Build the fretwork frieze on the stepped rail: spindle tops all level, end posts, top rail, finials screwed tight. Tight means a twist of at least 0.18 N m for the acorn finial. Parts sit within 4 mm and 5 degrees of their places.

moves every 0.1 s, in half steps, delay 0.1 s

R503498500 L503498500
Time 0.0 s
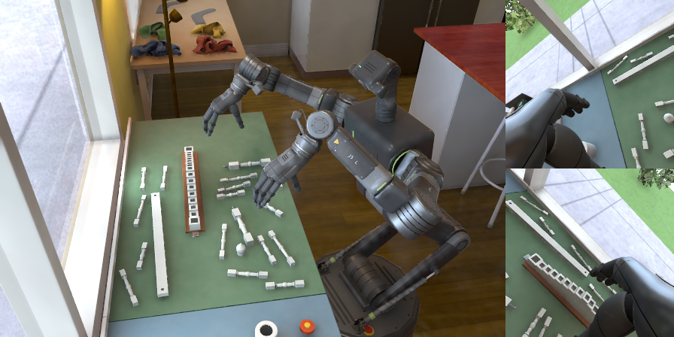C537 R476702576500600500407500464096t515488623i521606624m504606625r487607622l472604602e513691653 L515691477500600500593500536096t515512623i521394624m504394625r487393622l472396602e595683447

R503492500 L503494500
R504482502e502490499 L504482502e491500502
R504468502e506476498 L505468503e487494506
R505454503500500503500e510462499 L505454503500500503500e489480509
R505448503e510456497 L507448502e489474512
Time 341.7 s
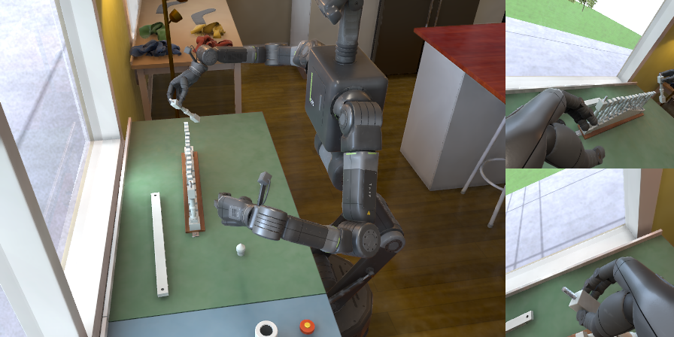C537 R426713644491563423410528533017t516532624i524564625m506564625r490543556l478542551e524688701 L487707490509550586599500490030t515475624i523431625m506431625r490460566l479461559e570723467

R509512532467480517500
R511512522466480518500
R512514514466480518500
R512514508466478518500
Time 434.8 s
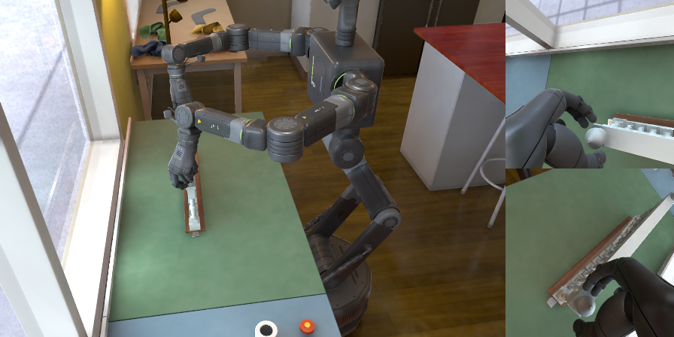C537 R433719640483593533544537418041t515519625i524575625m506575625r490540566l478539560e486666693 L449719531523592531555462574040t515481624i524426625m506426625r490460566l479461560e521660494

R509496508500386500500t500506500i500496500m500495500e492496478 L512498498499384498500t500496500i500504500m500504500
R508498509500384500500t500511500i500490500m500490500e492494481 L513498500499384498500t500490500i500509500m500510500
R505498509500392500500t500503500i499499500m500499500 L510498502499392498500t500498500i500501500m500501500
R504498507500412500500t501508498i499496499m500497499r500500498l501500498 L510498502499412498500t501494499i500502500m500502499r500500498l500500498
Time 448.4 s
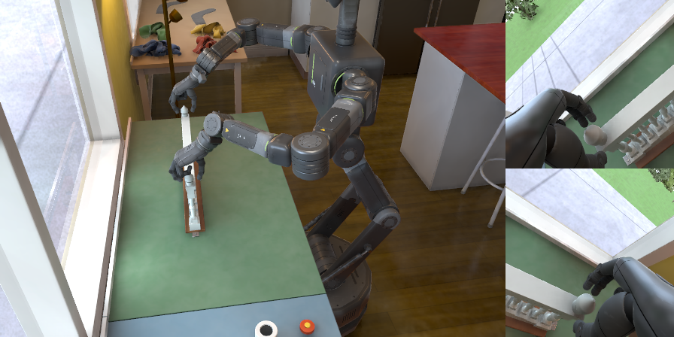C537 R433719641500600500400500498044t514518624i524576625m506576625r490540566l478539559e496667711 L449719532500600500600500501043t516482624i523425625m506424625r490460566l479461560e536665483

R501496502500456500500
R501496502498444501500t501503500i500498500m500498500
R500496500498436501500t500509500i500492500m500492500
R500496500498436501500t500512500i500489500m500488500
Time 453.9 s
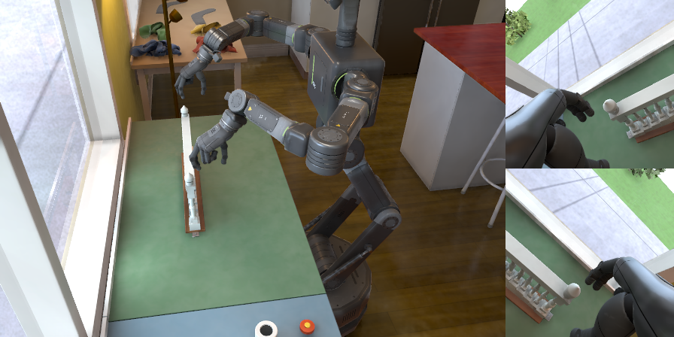C537 R442704646500600500406500467067t515506624i524588625m506588625r490540566l479539560e505662721 L469704529499600500595501532066t515494624i523412625m506412625r490460566l479461560e545658478

R543496524500458500500 L559496492499472498500
R545496525499458498500 L537498495499482498500
R545496525499458498500 L519498497
R543496524500458500500
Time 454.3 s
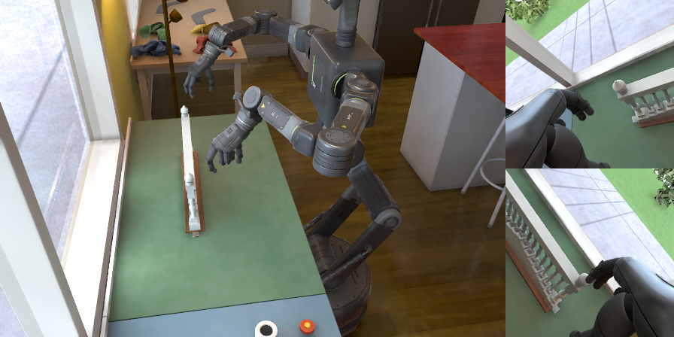C537 R450704651500600500418500443070t515504624i524589625m506589625r490540566l479539560e513662728 L479704528500600500588501548070t515496624i523411625m506411625r490460566l479461560e549658476

R543496524500456500500
R539496522500460500500
R534496518500468500500
R523496512500480500500
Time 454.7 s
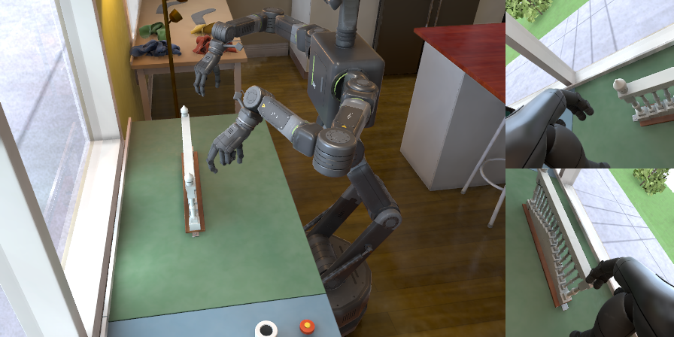C537 R458704655500600500436500423070t515504624i524589625m506589625r490540566l479539560e521663733 L479704528500600500588500548070t515496624i523411625m506411625r490460566l479461560e549658476

R512498505500490500500
hold
hold
hold
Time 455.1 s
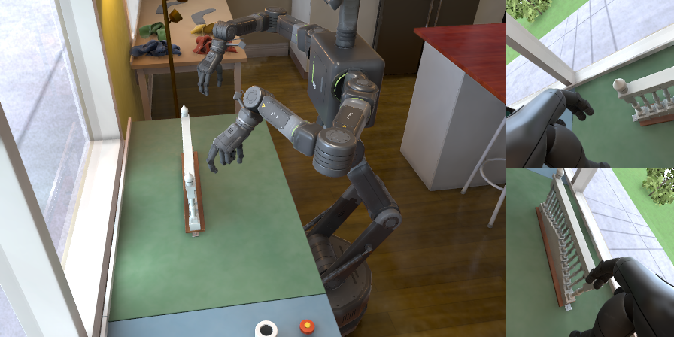C537 R460704656499600500441500419070t515504624i524589625m506589625r490540566l479539560e524663735 L479704528500600499588500548070t515496624i523411625m506411625r490460566l479461560e549658476

hold
hold
hold
hold
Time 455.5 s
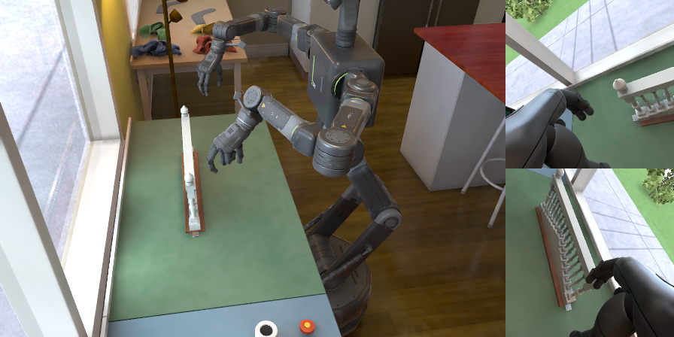C537 R460704656500600500441500419070t515504624i524589625m506589625r490540566l479539560e523663735 L479704528500600499588500548070t515496624i523411625m506411625r490460566l479461560e549658476

hold
hold
hold
hold
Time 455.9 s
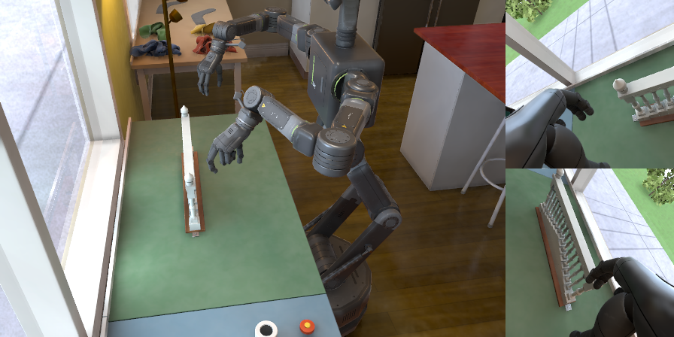C537 R460704656500600500441500419070t515504624i524589625m506589625r490540566l479539560e523663735 L479704528500600499588500548070t515496624i523411625m506411625r490460566l479461560e549658476

done
